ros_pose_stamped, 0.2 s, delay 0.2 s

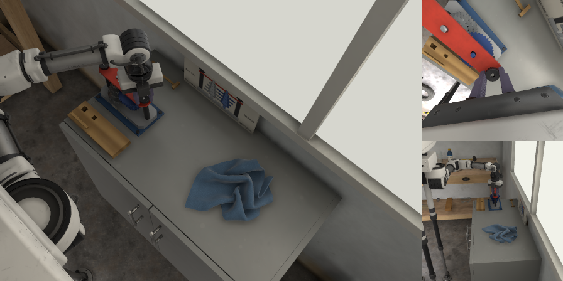R 639 193 143, 0 0 -100, 86 -51 1, 27. Base. Camera 292 -294 1081, 37 25 -90, 67 -73 7
pose: {position: {x: 0.6390, y: 0.1932, z: 0.1434}, orientation: {x: 0.868, y: 0.496, z: 0.002, w: 0.002}}
gripper: {position: 0.0275}
base: {forward: 0.0000, left: 0.0000, turn_left: 0.000}

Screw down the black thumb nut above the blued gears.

pose: {position: {x: 0.6382, y: 0.1932, z: 0.1435}, orientation: {x: 0.998, y: 0.064, z: 0.000, w: 0.000}}
gripper: {position: 0.0194}
